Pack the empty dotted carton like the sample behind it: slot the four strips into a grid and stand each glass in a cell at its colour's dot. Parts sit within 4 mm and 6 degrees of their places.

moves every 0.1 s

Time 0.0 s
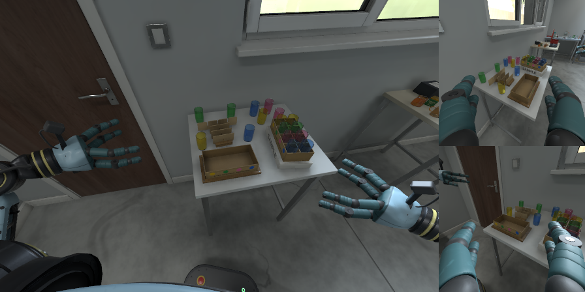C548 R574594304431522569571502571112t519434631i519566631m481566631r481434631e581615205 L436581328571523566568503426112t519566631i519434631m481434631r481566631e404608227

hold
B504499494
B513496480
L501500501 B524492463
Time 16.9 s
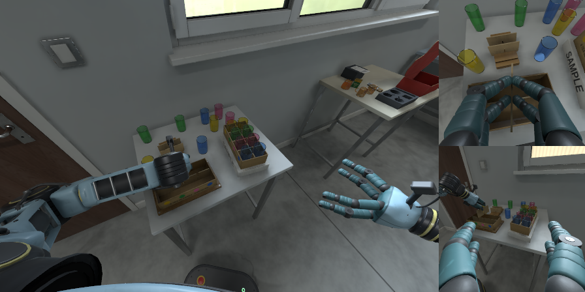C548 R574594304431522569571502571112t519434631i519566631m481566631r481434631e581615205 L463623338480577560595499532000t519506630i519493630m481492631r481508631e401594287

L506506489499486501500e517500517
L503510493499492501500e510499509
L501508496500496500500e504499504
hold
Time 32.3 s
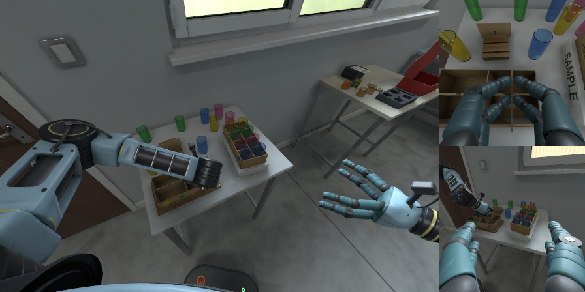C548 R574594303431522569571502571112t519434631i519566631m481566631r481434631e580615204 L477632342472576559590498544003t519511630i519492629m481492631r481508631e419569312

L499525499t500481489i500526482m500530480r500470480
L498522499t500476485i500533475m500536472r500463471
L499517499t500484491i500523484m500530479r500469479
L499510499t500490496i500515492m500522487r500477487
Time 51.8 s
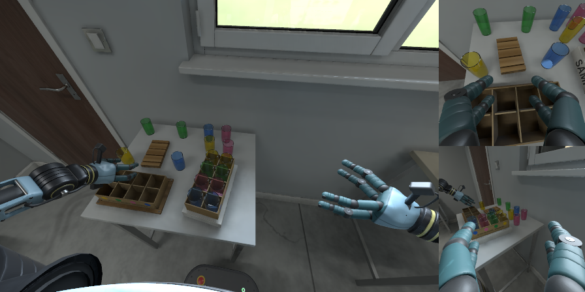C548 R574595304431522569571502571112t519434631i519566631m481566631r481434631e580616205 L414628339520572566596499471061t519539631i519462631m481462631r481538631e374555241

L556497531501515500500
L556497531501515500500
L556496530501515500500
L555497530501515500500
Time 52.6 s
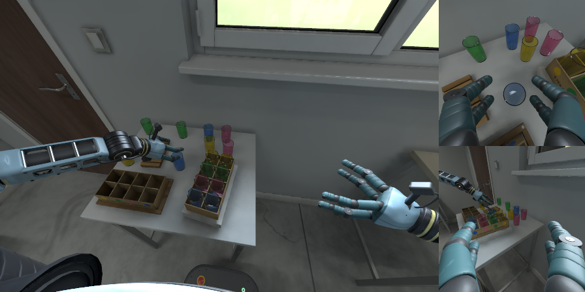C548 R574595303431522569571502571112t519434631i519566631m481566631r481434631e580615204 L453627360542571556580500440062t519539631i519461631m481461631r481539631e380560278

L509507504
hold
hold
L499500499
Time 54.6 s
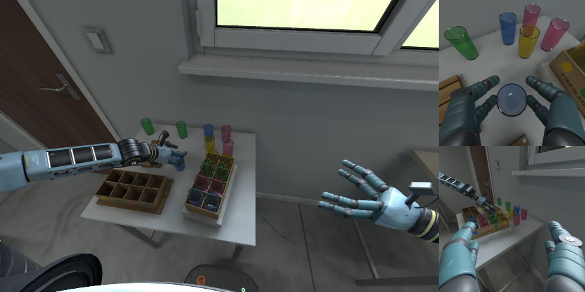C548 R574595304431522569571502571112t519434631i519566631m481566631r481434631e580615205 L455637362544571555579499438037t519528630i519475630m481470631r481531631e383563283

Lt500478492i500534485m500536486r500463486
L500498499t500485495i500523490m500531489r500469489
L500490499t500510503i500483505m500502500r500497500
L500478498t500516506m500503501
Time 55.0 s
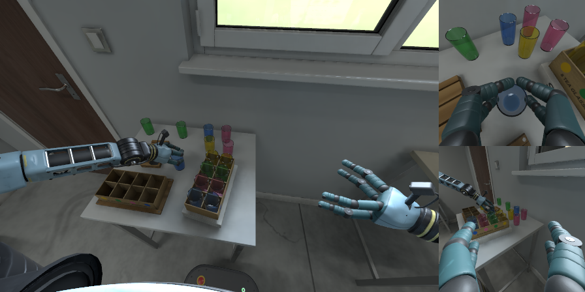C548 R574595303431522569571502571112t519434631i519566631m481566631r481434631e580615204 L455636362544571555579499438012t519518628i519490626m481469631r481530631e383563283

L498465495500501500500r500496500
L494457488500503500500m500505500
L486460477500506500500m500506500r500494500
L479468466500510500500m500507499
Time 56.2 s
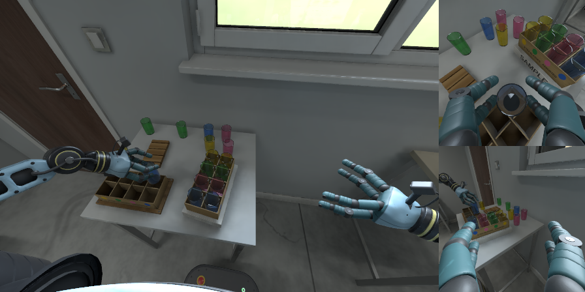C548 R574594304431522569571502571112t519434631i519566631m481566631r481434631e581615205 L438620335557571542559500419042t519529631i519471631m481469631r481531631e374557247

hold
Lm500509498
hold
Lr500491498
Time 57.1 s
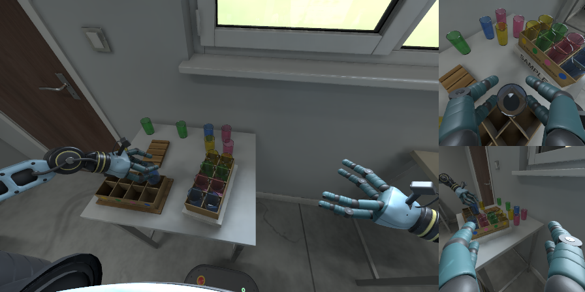C548 R574594304431522569571502571112t519434631i519566631m481566631r481434631e581615205 L438620335557571542559500419042t519529631i519471631m481470631r481531631e374557247

L501512499r500489498
L501517499
L500522499
L500524499m500511498r500489498
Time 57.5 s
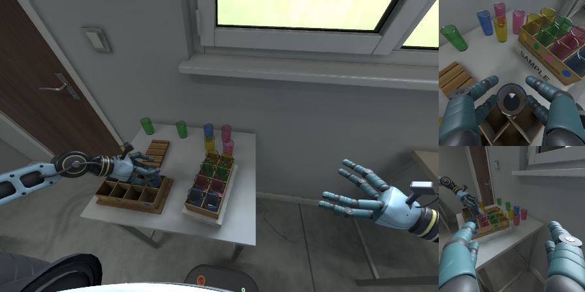C548 R574594304431522569571502571112t519434631i519566631m481566631r481434631e581615205 L438626334557571541559499419042t519529631i519471631m481469631r481530631e374557249

L500525499
L500523499
L500518499m500512498r500488498
L500512499
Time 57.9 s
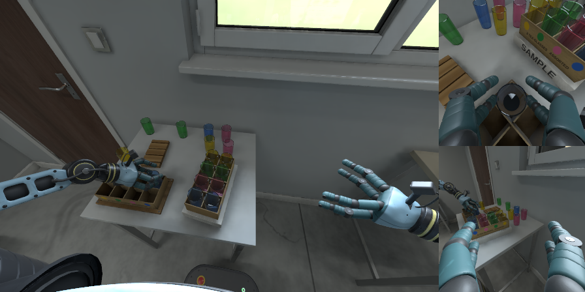C548 R574594304431522569571502571112t519434631i519566631m481566631r481434631e581615205 L438635334557571541559499419042t519529631i519471631m481469631r481530631e374558254

L499506499
hold
Lm500512497
Lm500513497
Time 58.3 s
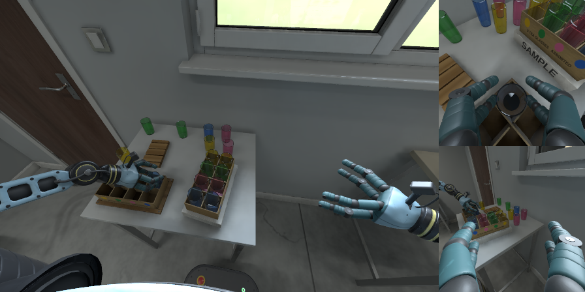C548 R574594304431522569571502571112t519434631i519566631m481566631r481434631e580615205 L438636335557571541559499419042t519529631i519471631m481470631r481530631e374558255

hold
Lt500508500i500492500m500505498r500495498
Lt500510500i500490500m500501499r500499499
Lm500499499r500500499
Lm500498500r500501500
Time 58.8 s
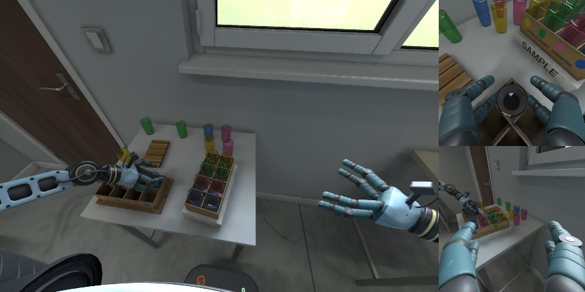C548 R574594304431522569571502571112t519434631i519566631m481566631r481434631e581615205 L438636334557571541559499419058t519538631i519464631m481469630r481532631e374558255

Lm500497500r500502500
Lm500496500r500503500
Lm500494500r500504500
Lr500505500
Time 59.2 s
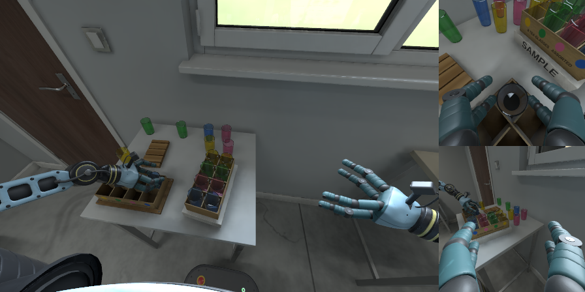C548 R574594304431522569571502571112t519434631i519566631m481566631r481434631e581615205 L438636334557571541559499419061t519539631i519462631m481465630r481535631e374558254

Lm500496500
hold
hold
L501488499
L503477502
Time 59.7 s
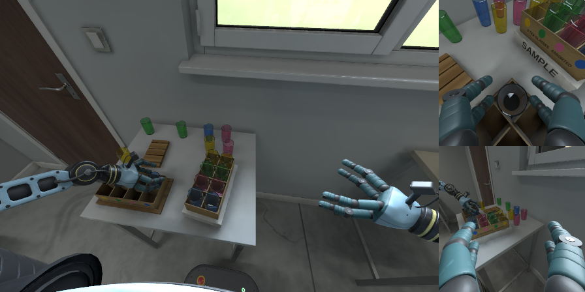C548 R574594304431522569571502571112t519434631i519566631m481566631r481434631e581615205 L438635334557571541559499419061t519539631i519462631m481462630r481538631e374558254

L510470513501499500500
L519471526501497500500
L527481538500496500500
L532491546500495500500
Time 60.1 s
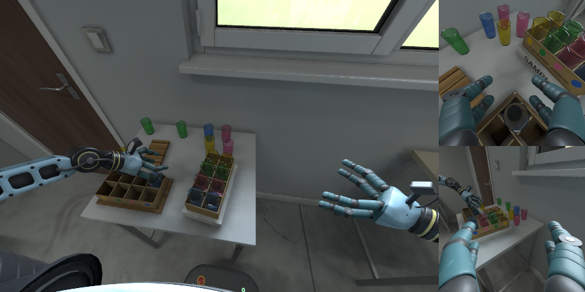C548 R574594304431522569571502571112t519434631i519566631m481566631r481434631e581615205 L442626341556571543561499421061t519539631i519462631m481462630r481538631e375558260

L535498550501494500500
L536499551501494500500
L535499550501494500500e525500556
L535499550501494500500
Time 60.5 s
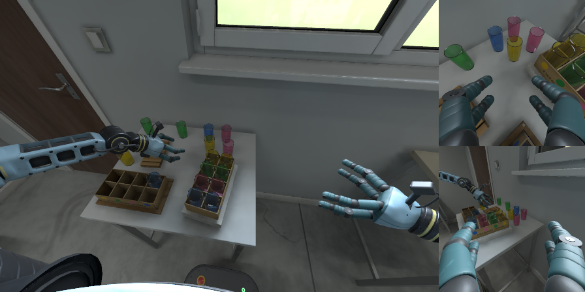C548 R574594304431522569571502571112t519434631i519566631m481566631r481434631e581615204 L456625361553571546567499425061t519539631i519462631m481462630r481538631e381559280

L534499550502494500500
L534500550501494501500
L534500550501494501500
L535499551501494500500
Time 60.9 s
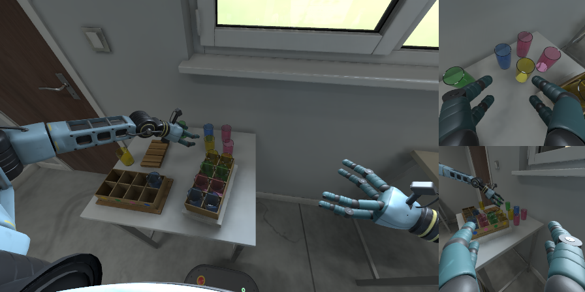C548 R574594303431522569571502571112t519434631i519566631m481566631r481434631e580615204 L468625380549571550572499430061t519539631i519462631m481462630r481538631e394559298

L535500551502494500500
L534499550502494500500e553506535
L532500548502494500500
L529500544501495500500
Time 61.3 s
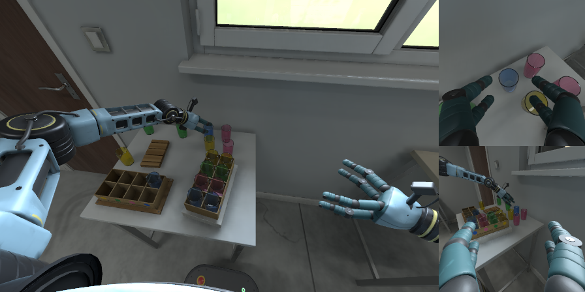C549 R574594303431522569571502571112t519434631i519566631m481566631r481434631e580615204 L481625398546571554576500435061t519539631i519462631m481462630r481538631e412562310

L521505532501496500500
L512510518
L504509508
hold
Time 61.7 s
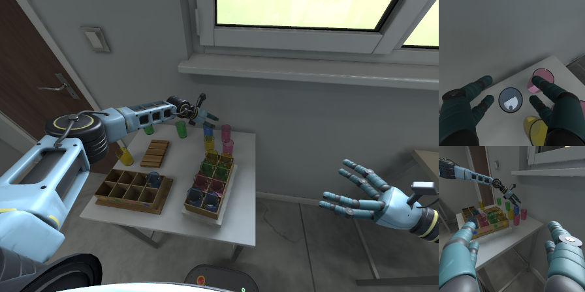C549 R574594303431522569571502571112t519434631i519566631m481566631r481434631e580615204 L487628407544571555578500438061t519539631i519462631m481462630r481538631e424566314

hold
hold
hold
L500507499
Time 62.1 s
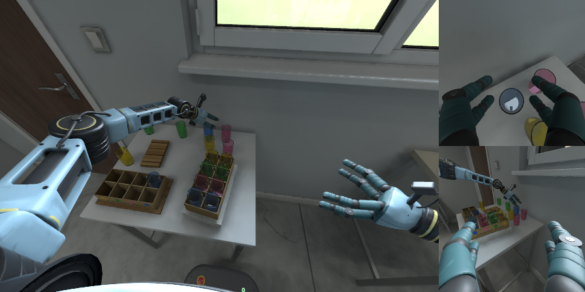C549 R574594303431522569571502571112t519434631i519566631m481566631r481434631e580615204 L487628408544571556579500438061t519539631i519462631m481462630r481538631e425566314

L500513500500499501500
L500517500
L500516500t500494500i500506500m500506500r500494500
L499515499t500497500i500505500m500504500r500496500
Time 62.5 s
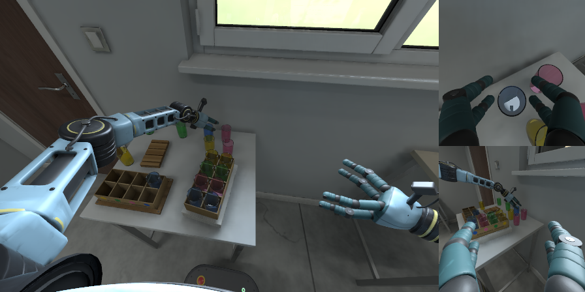C549 R574594303431522569571502571112t519434631i519566631m481566631r481434631e580615204 L487634408543571556579501439057t519536631i519464631m481464630r481536631e427569314

L499512499t500488499i500519498m500519498r500481498
L499508498t500495500i500505500m500505500r500495500
Lt500495500i500504500m500500501r500500501
Lt500496500i500507499m500509499r500490499
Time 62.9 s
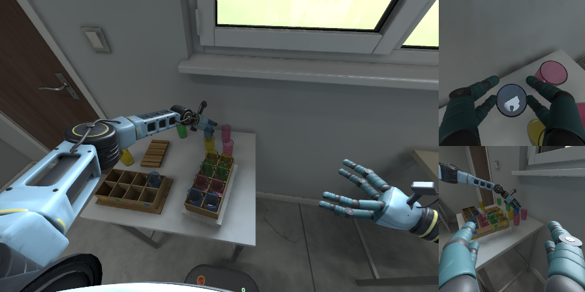C548 R574594303431522569571502571112t519434631i519566631m481566631r481434631e580615204 L487637408543571556579501439041t519530631i519472630m481468631r481532631e428571314

Lt500485496i500523493m500525493r500474493
Lt500477492i500534485m500538485r500462484
Lt500485495i500523490m500532489r500468488
Lt500511504i500482506m500503501r500498501
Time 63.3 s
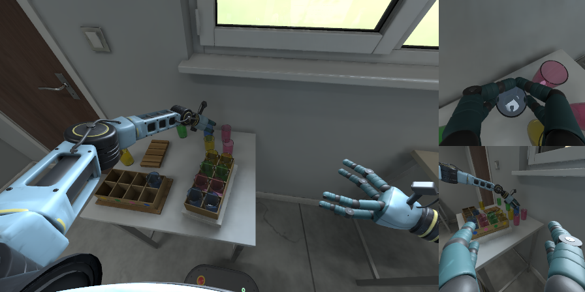C549 R574594303431522569571502571112t519434631i519566631m481566631r481434631e580615204 L487637408543571556579501439000t519511625i519499621m481470631r481529631e428571314

Lr500498501
Li500476508m500505500
hold
L500492499m500507499r500495499
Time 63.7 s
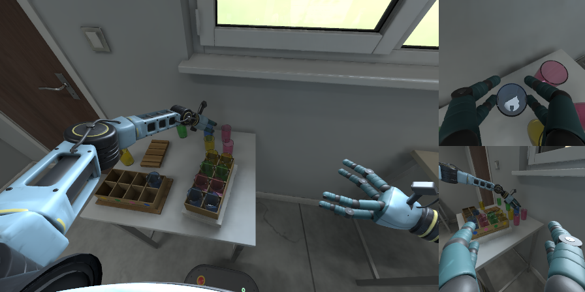C548 R574594303431522569571502571112t519434631i519566631m481566631r481434631e580615204 L487637408543571556579501439037t519527631i519474631m481469632r481531632e428571314

L500480499m500507499r500494499
L500464498m500508499r500493498
L499450496
L494443489500501499500m500509499r500492498
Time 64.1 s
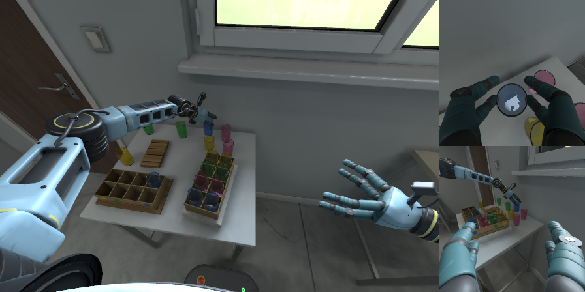C549 R574594303431522569571502571112t519434631i519566631m481566631r481434631e580615204 L486624407543571556579501439038t519527631i519473631m481470632r481531631e424565314

L488444479500502499500r500491498
L480455465500503500500m500510498
Re500500501 L474470454500504500500r500490498e449477475
L469483447500505500500m500511498
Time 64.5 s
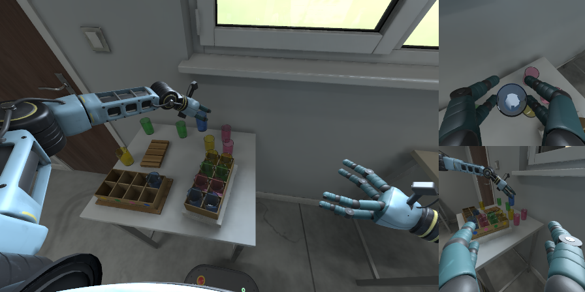C549 R574594303431522569571502571112t519434631i519566631m481566631r481434631e580615204 L479609395545570555577501436039t519527631i519473631m481470632r481531631e409555308

L468493443499506500500t500502500i500498500m500509498r500491498
L467497442499506500500
L468499442499506500500m500510497
L468499442499506500500r500490498
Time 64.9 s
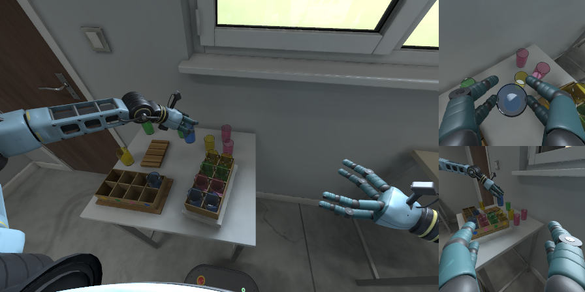C548 R574594303431522569571502571112t519434631i519566631m481566631r481434631e580615204 L467608375548570552573501431042t519529631i519471631m481470631r481531631e391553294

L468499442499506500500
L468499442499506500500
L468499442499506500500r500489498
L468499443499506500500m500510498
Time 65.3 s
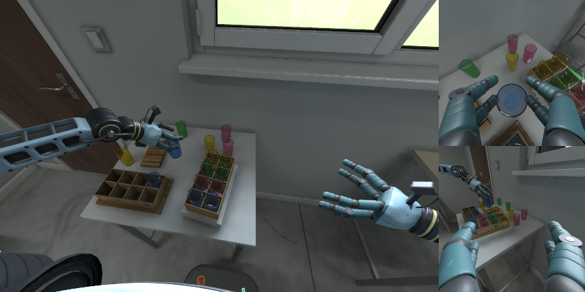C548 R574594303431522569571502571112t519434631i519566631m481566631r481434631e581616205 L456607354552570549568502427042t519529631i519471631m481470631r481531631e378556273

L468499443499506500500
L468499443499506500500m500511498e490511428
L468498443499505500500r500488498e497513425
L470500444499505500500e505513427
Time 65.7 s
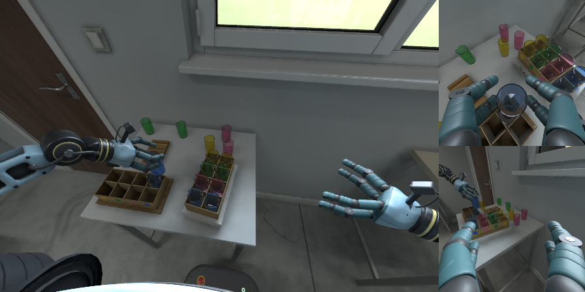C548 R574594304431522569571502571112t519434631i519566631m481566631r481434631e581615205 L444607334554570546563501423042t519529631i519471631m481470631r481531631e374559247

L471503447499505500500e511509429
L477513458499505500500r500488498e512505446
L486525474e508502470
L493532488r500487498e503502491
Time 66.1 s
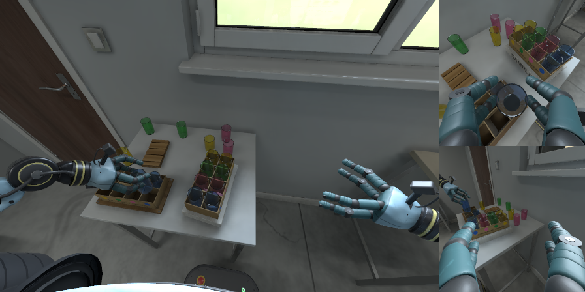C548 R574594304431522569571502571112t519434631i519566631m481566631r481434631e581616206 L437613321557570543560501420042t519529631i519471631m481470631r481530631e378562228

L497530496m500512498e499499501
L499521499e498499504
L500510499r500487497
hold
